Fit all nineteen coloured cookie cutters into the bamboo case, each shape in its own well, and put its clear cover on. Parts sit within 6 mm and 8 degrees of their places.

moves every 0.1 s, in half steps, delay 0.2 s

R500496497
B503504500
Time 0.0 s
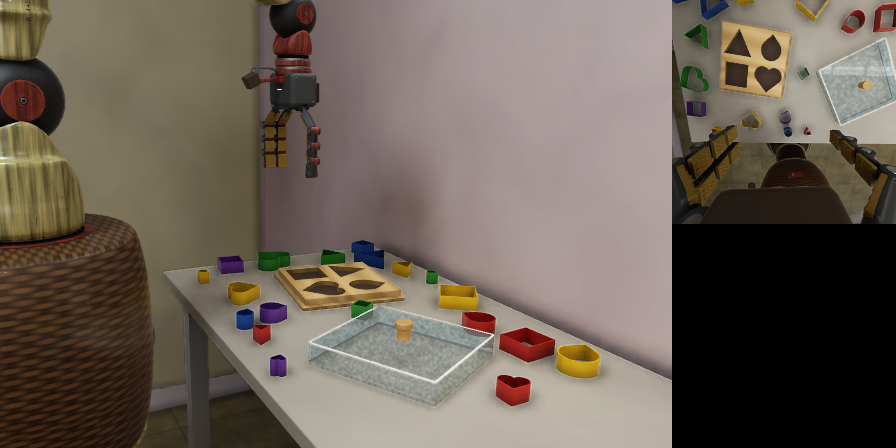C513 R484543538500600500551500414132e418407491

B511515500
B520527500
B525533500
R497502510 B523531500
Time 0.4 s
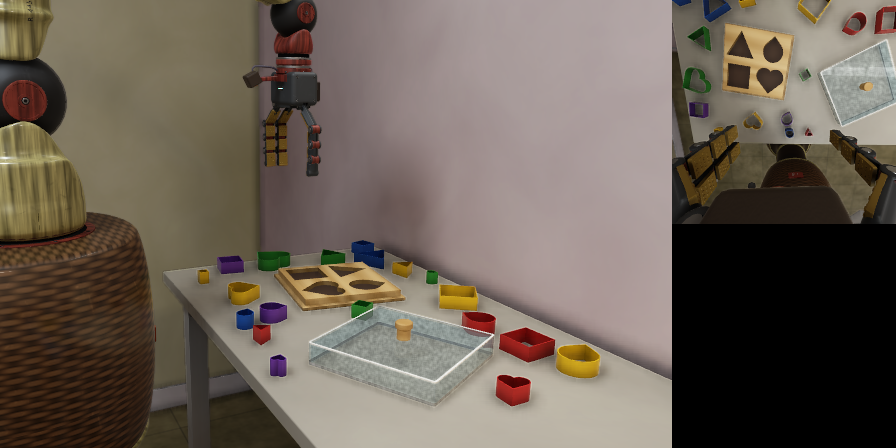C513 R485542541500600501551501414132e418407494

B516522500
hold
hold
hold
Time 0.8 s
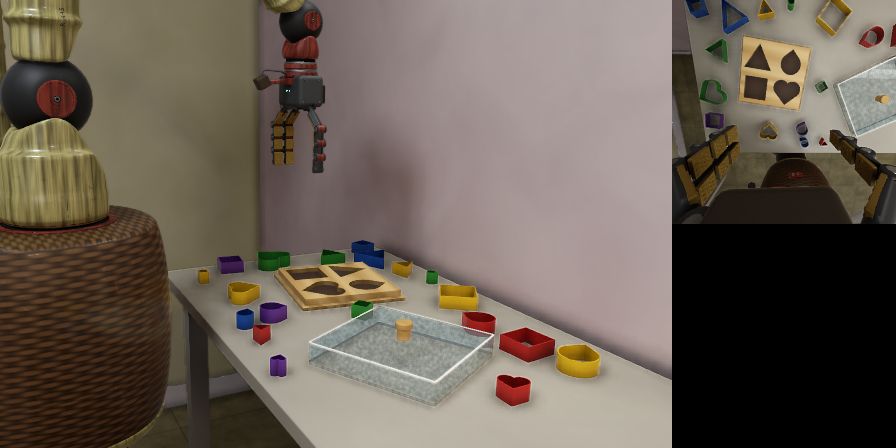C513 R486544559500600499551499414132e420407509

hold
hold
hold
hold
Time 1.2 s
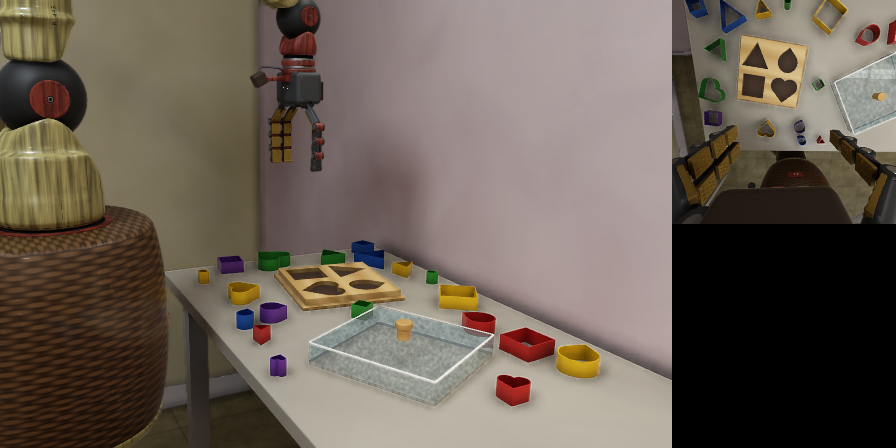C513 R486542555500600501551500414132e419407509

hold
hold
hold
R494502501
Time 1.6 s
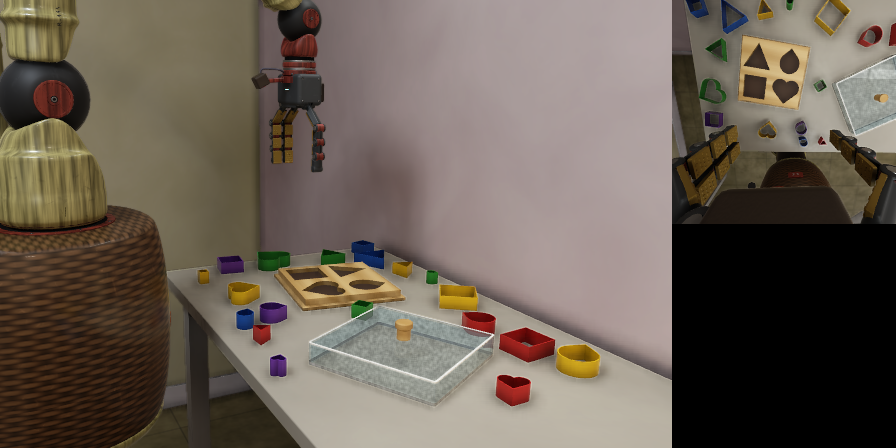C513 R486543557500600500551500414132e420407509

R485510507500500500460
R467526515500500500460
R449542522500502500460
R431554529
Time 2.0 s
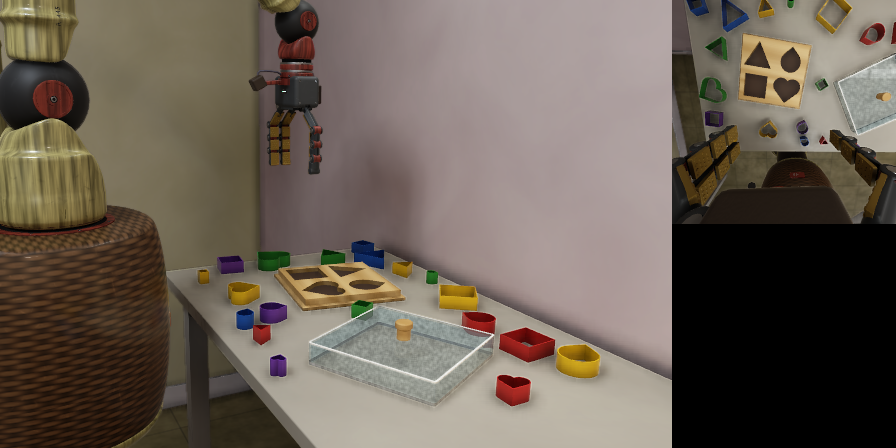C513 R484545558500600500551500414132e420407510

R422562535503502500500
R420568538503502500460
R420568538502502501460
R420568538502502501460
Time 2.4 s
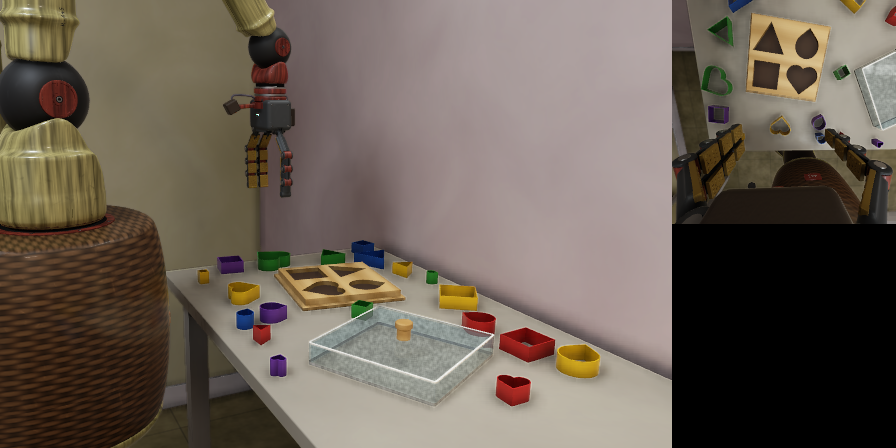C513 R470557565501600500550499413118e419409515

R418568537502502501460
R418566537503502502460
R418566537503502502460
R422566535503504500460
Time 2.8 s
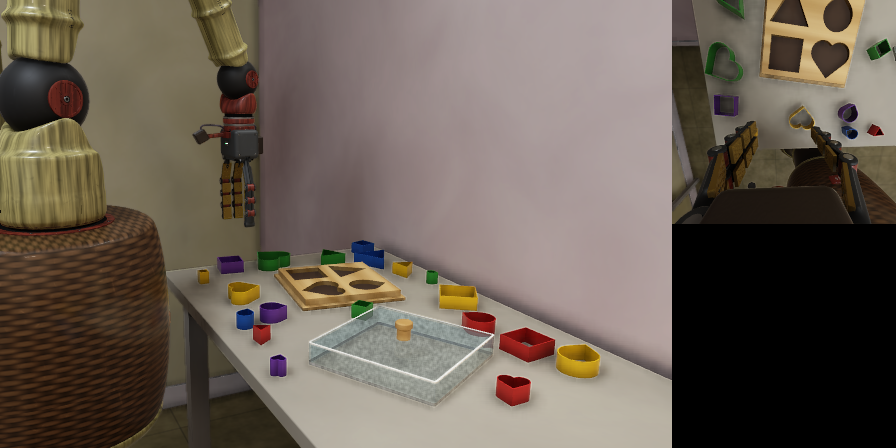C513 R453573574501600499548499412081e419414527

R428564534503502500465
R440554528503502502500
R455540521
R473524513
